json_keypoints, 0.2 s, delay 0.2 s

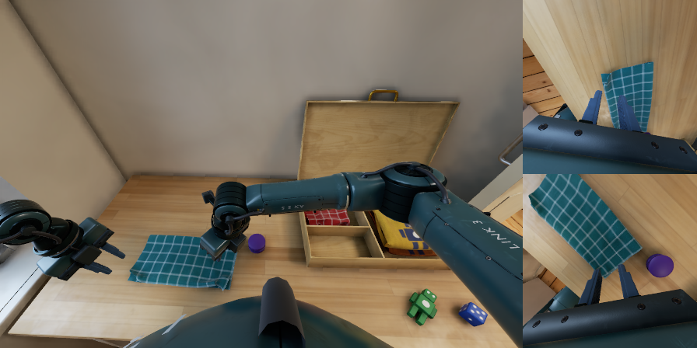R 346 121 839, 3 21 -98, 84 -54 -10, 30. L 298 387 841, 12 -17 -98, 90 -40 18, 29. Base. Head 4 42. Camera 113 6 1322, 74 5 -67, 7 -100 0
{"right": {"points": [343.0, 95.6, 956.4, 325.0, 134.5, 841.6, 367.0, 107.7, 836.8]}, "left": {"points": [283.6, 407.3, 958.1, 319.7, 377.2, 845.0, 275.6, 396.7, 836.3]}, "base": [0.0, 0.0, 0.000], "head": [0.070, 0.732]}

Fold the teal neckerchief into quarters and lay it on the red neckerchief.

{"right": {"points": [363.9, 105.1, 953.3, 343.4, 141.3, 837.8, 377.6, 103.1, 831.3]}, "left": {"points": [281.4, 369.0, 955.7, 320.3, 337.8, 843.5, 279.4, 367.5, 832.9]}, "base": [0.0, 0.1, 0.000], "head": [0.069, 0.732]}
